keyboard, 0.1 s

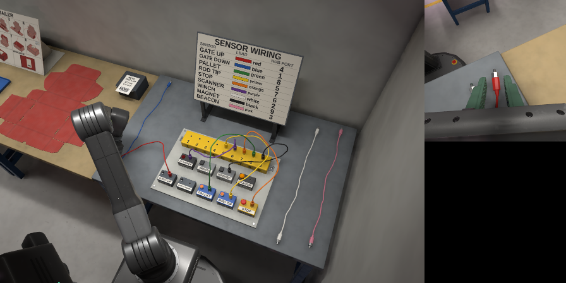R -551 1253 730, -45 77 -46, -71 0 70, 28. Base. Camera 2116, -5 84 54, 100 6 0

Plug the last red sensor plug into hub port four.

> a1 f7 s2 z2
